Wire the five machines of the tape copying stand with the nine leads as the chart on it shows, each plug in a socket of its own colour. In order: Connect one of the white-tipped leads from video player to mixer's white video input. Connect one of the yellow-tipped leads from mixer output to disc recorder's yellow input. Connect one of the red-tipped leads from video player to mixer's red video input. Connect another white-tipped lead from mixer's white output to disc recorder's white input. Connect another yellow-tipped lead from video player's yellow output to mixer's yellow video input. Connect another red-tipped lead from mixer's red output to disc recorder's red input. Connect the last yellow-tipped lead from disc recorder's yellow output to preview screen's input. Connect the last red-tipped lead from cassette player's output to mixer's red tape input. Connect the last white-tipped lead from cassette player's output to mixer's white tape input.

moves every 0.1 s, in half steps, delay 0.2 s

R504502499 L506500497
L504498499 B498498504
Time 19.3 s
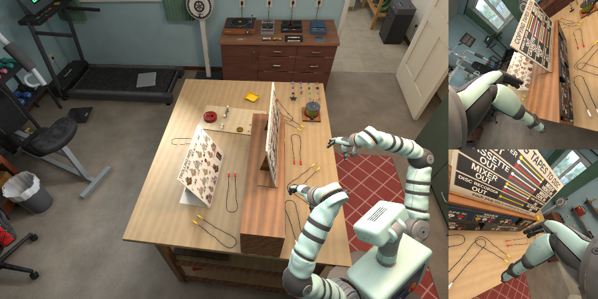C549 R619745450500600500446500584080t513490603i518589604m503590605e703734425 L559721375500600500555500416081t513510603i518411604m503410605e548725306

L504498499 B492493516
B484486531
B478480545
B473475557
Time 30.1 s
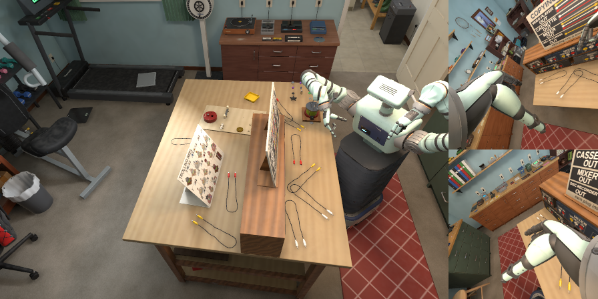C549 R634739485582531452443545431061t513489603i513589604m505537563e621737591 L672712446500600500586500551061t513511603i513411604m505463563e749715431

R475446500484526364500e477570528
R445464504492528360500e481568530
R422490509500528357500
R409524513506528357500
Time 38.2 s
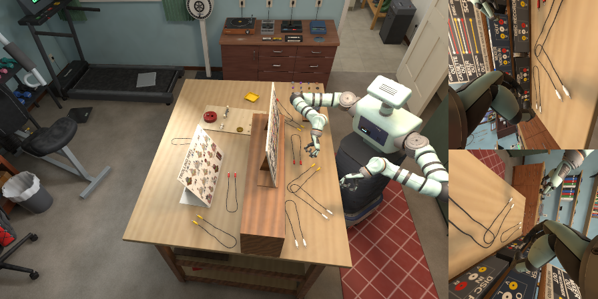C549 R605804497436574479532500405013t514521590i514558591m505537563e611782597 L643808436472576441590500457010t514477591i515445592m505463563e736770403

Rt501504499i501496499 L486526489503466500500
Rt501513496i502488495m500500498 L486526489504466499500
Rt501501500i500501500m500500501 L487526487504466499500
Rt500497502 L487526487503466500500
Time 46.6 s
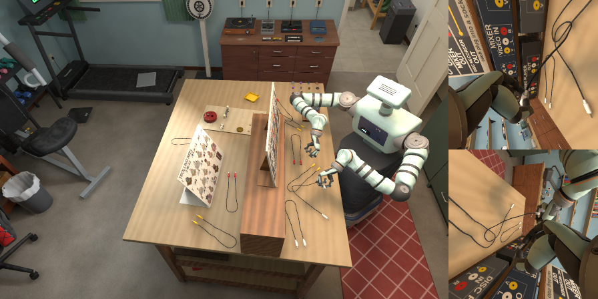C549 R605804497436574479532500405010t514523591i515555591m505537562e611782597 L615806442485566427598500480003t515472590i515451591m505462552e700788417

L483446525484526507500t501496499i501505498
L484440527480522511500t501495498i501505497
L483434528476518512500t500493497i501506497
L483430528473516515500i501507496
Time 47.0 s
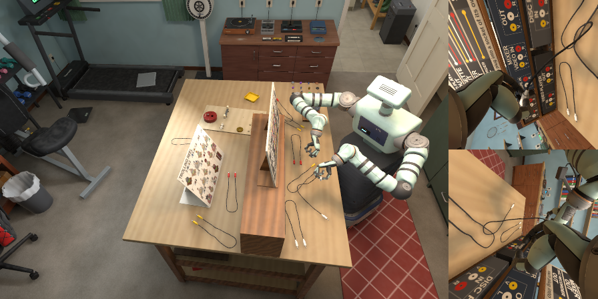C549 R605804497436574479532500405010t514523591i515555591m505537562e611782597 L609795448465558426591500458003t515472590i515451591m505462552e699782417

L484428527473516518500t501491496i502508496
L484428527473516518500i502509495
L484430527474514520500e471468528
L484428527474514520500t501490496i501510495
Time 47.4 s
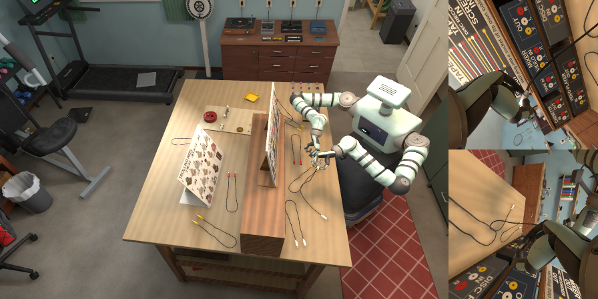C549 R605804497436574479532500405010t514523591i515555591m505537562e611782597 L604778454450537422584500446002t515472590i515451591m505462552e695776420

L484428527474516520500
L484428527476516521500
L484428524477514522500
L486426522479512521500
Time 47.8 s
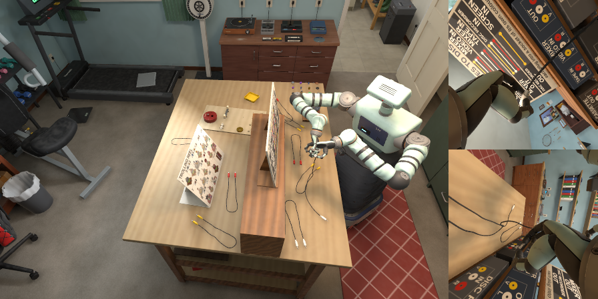C549 R605804497436574479532500405010t514523591i515555591m505537562e611782597 L599761460438513423578499437002t515471590i515452592m505462552e693769423

L488424523480510520500
L491422520483508517500e478464532
L493420515486508514500e480462534
L496422513489506514500e481462535
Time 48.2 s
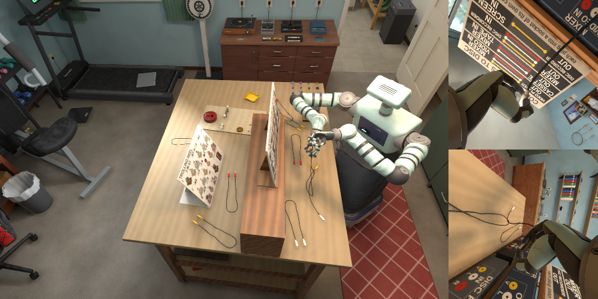C549 R605804497436574479532500405010t514523591i515555591m505537562e611782597 L594743466431490429572500430002t515471591i515452592m505462552e691763426

L497426511490504513500
L499434507493504507500
L501442504496502504500t501491496i502509495
L504448501t500494497i501506496
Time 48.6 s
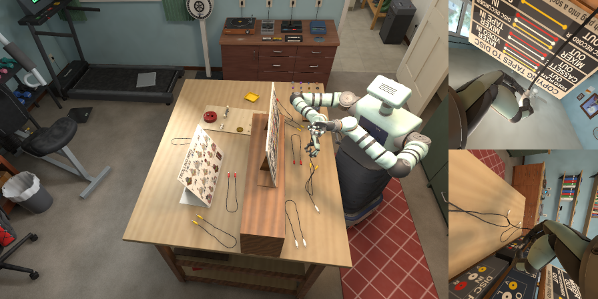C549 R605804497436574479532500405010t514523591i515555591m505537562e611782597 L591725469429477433569500427002t515471591i515452592m505462552e690754430

L506452500t500496498i501505497
L507452499
L507452499
L507452499
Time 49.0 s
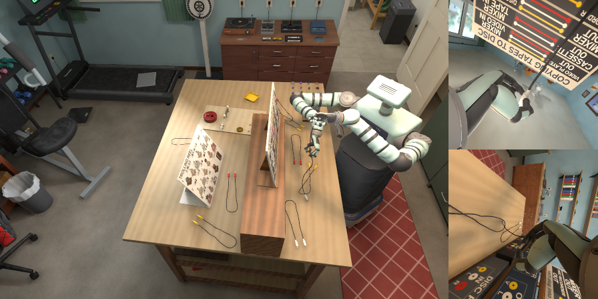C549 R605804497436574479532500405010t514523591i515555591m505537562e611782597 L591713470429474434568499427002t515472590i515452592m505462552e691747433

L506454497
L504462493
L503474489
L503490483
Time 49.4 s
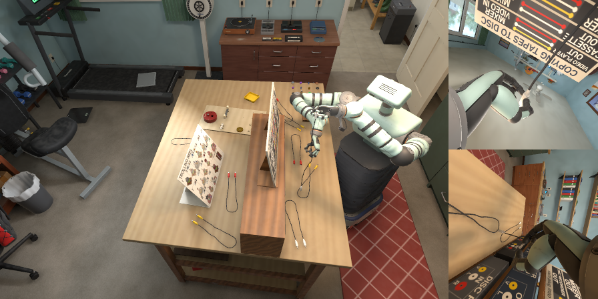C549 R605804497436574479532500405010t514523591i515555591m505537562e611782597 L591702470429474434568499427002t515472590i516452592m505462552e692741436

L502500479
L499504479
L500504480
L500504480
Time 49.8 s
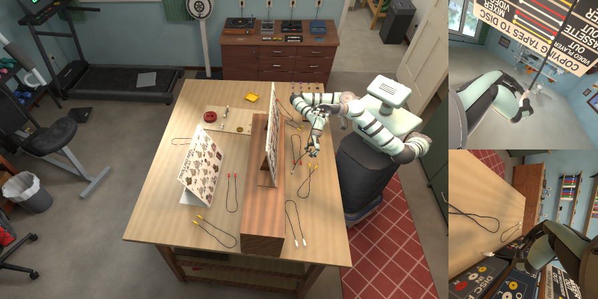C549 R605804497436574479532500405010t514523591i515555591m505537562e611782597 L590698467429474434568499427002t515472590i516452592m505462552e692739437

L500504480
L500504480
L502502479
L502502482
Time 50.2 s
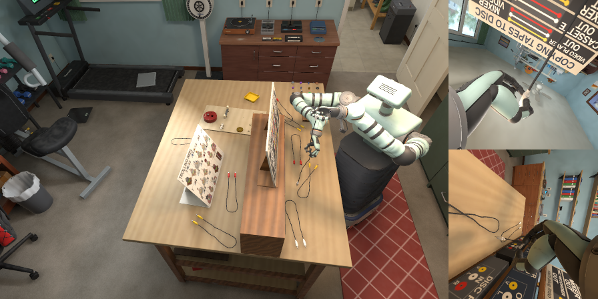C549 R605804497436574479532500405010t514523591i515555591m505537562e611782597 L588698462429474434568499427002t515472590i516452592m505462552e693740435

L502504482
L502508482
L502512482
L502518487e479510518
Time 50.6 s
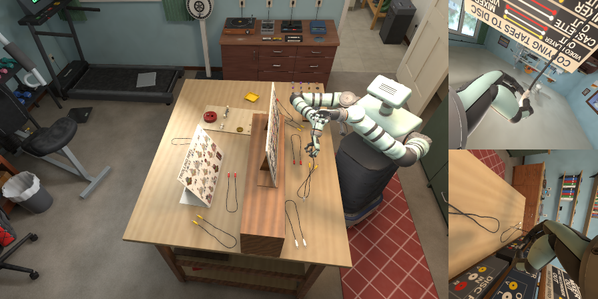C549 R605804497436574479532500405010t514523591i515555591m505537562e611782597 L587699458429474434568499427002t515472590i516452592m505462552e694741434

L504522493e480510517
L506522497e476512518
L507520499e476512518
L506518500
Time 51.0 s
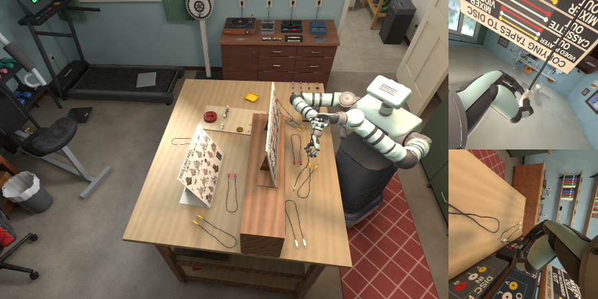C549 R605804497436574479532500405010t514523591i515555591m505537562e611782597 L586702455429474434568499427002t515472590i516452592m505462552e694742432

L504516499
L507516499
L510524499
L517534495504500499500
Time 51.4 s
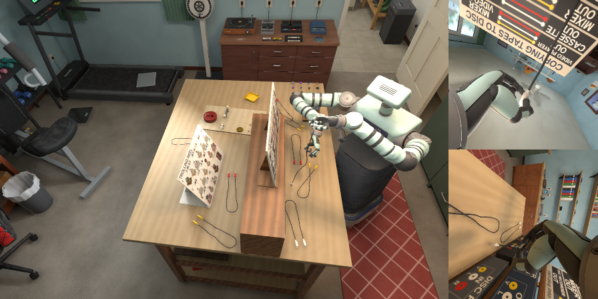C549 R605804497436574479532500405010t514523591i515555591m505537562e611782597 L586705455429474434568499427002t515472590i516452592m505462552e694744431

L527546490506500497500
L540556486506500494500
L545558483507500493500t500494498i501506497
L531538489506500494500t500493497i501507496
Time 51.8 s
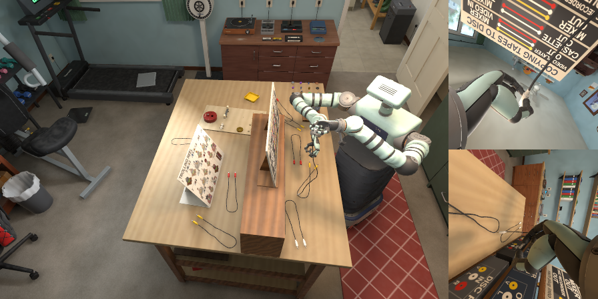C549 R605804497436574478532500405010t514523591i515555591m505537562e611782597 L589713454429476434568500427002t515472590i516452592m505462552e696749427

Lt500492496i501508495
L504502501t500493497i501507496
Lt500496498i501505497
hold
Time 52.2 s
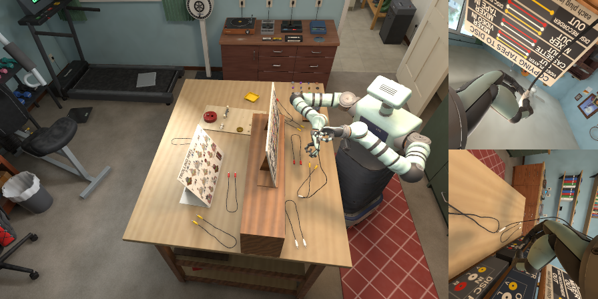C549 R605804497436574479532500405010t514523591i515555591m505537562e611782597 L594721452428481433568500427002t514472590i515452592m505462552e700753422

hold
L509502497
L509502497
hold
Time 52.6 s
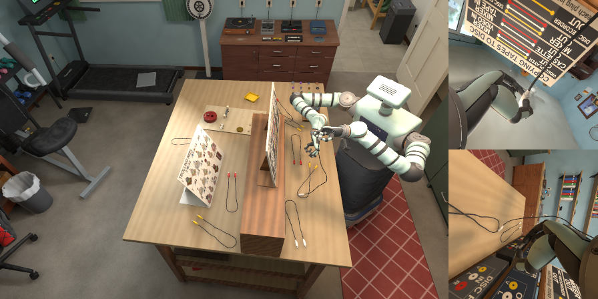C549 R605804497436574479532500405010t514523591i515555591m505537562e611782597 L594721452428481433568500427002t514472590i515452591m505462552e700753422

hold
hold
hold
hold
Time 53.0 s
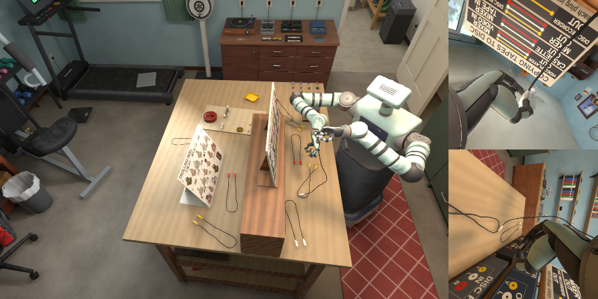C549 R605804497436574479532500405010t514523591i515555591m505537562e611782597 L594721452428481433568500427002t514472590i515452591m505462552e700753421

hold
L528534489507500493500
L550566479514500486500
L555576474519500482500t501495498e523520478
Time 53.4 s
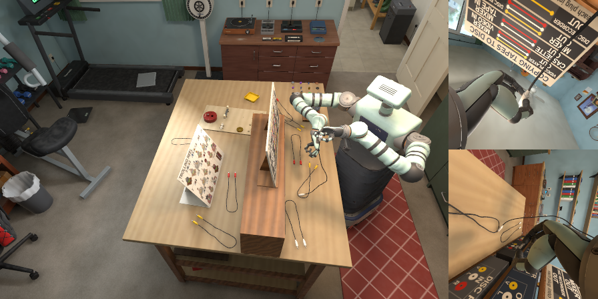C549 R605804497436574479532500405010t514523591i515555591m505537562e611782597 L594721452428481433568500427002t514472590i515452591m505462552e700753421

L555580474520500478500t501494498i501506497e526512480
L555584474523500475500t501493497i501507496
L553586474523500475500t501492497i502508496
L551586472523500475500t501491496i502509495
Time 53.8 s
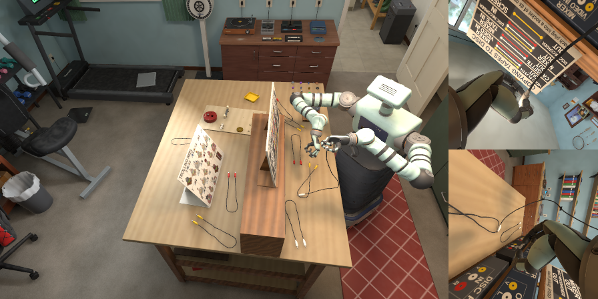C549 R605804497436574478532500405010t514523591i515555591m505537562e611782597 L605737447427499432568500427002t514472590i515452591m505462552e710757414

L553586471526500475500t501490496i502510494
L554586469526500475500
L553584471524500473500
L554584472524500473500
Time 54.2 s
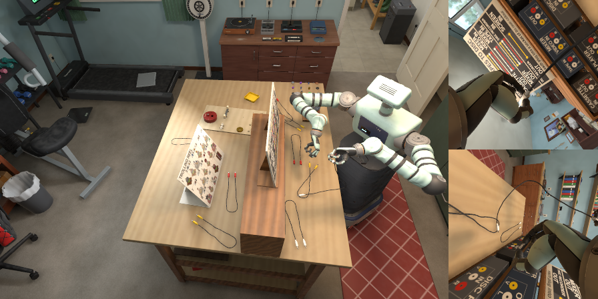C549 R605804497436574478532500405010t514523591i515555591m505537562e611782597 L616757442429524434568500426002t514472590i516452591m505462552e722760408

L554586472523500475500
L551586472523500475500
L551584472523500475500
L547576474521500476500
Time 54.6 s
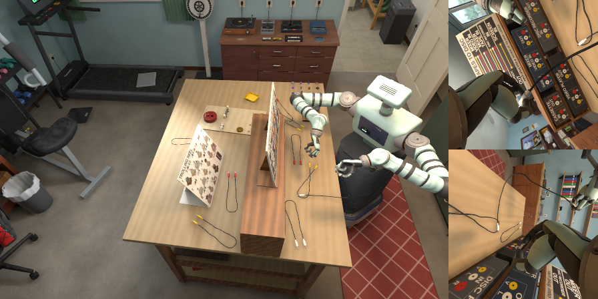C549 R605804497436574478532500405010t514523591i515555591m505537562e611782597 L627776436435548441568500426002t514472590i516452591m505462552e735763404

L543566478520500480500
L531548483514500486500
L520530489507500490500t501491496i501509495
L511516494t501494498i501506497
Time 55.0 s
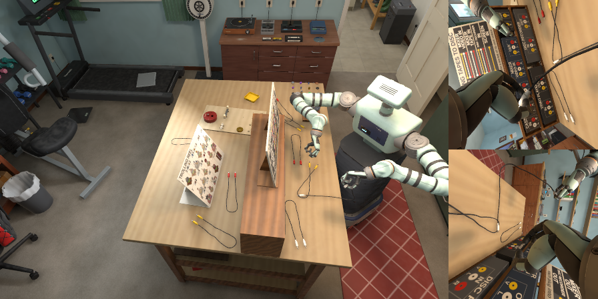C549 R605804497436574479532500405010t514523591i515555591m505537562e611782597 L637794431445567450567500426002t514472590i516452591m505462552e746765403

Lt501496498i501505497
hold
hold
hold
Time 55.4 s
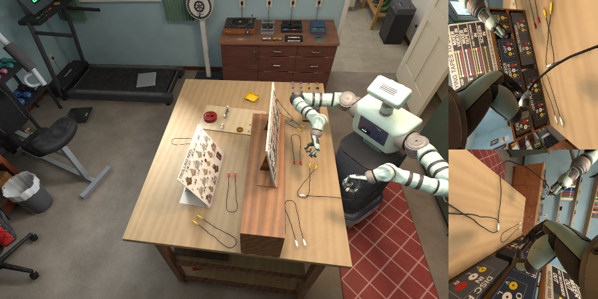C549 R605804497436574479532500405010t514523591i515555591m505537562e611782597 L639798430448571452567499426002t515472591i515452592m505462552e748765403

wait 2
L503502497
hold
L504502499
hold
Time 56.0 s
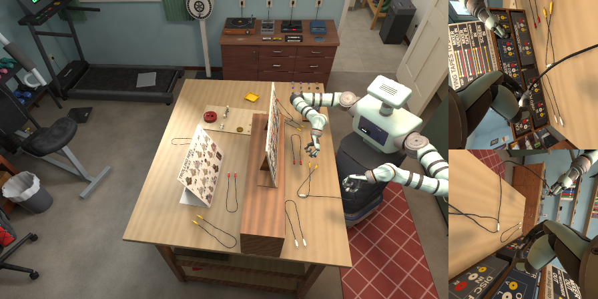C549 R605804497436574479532500405010t514523591i515555591m505537562e611782597 L639798430448571452567499426002t515472590i515452591m505462552e747765403

hold
R508496506500498500500 L500500492501500501500
R510492516500492500500 L496500482
R512486530500486503500 L493500473
R515480541500482503500 L489498469
R517478545499480501500 L490498470
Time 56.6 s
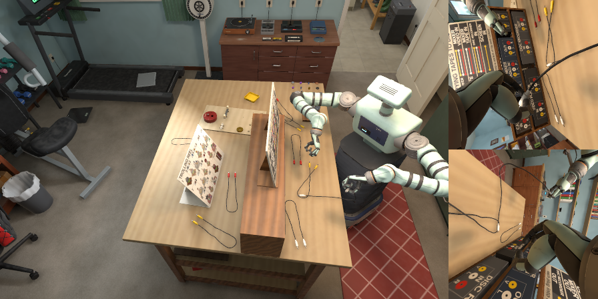C549 R606803499437574477534500406010t514523591i515555591m505537562e612781599 L638797428448571453567500426002t515472590i515452591m505462552e747766403

R517478543499480501500 L492498474e465504498
R515484533500486503500 L497500483
R511488520500490503500
hold
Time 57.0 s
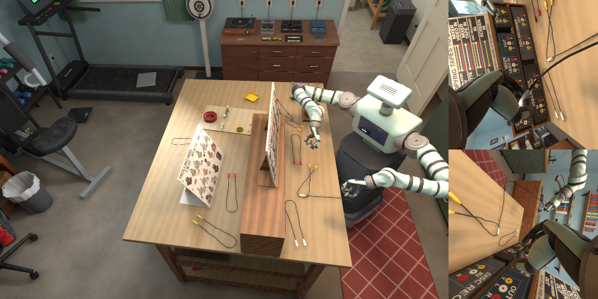C549 R608798508439572467547500412010t514523591i515555591m505537562e617775613 L635797422448571453567500426002t515472590i515452591m505462552e746766403

hold
hold
hold
B500500499
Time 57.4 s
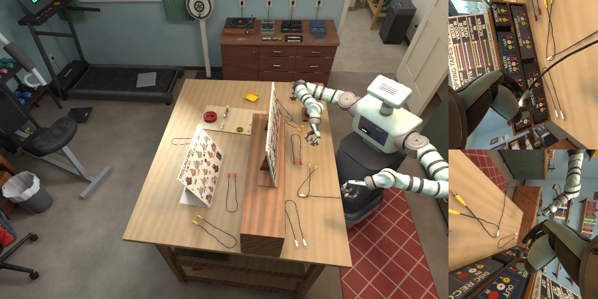C549 R609797511440571464551500414010t514523591i515555591m505537562e619773617 L635797422448571453567500426002t515472590i515452591m505462552e746765403

B502503492
B507508479
B511513465
B515518452
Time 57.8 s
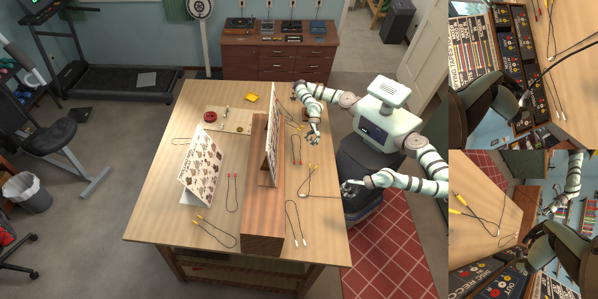C549 R609797513439571465550500413010t514523591i515555591m505537562e620773617 L633796423447571453566500425002t515472590i515452591m505462552e745765403

B519522442
B521524435
B523526430
B523526430
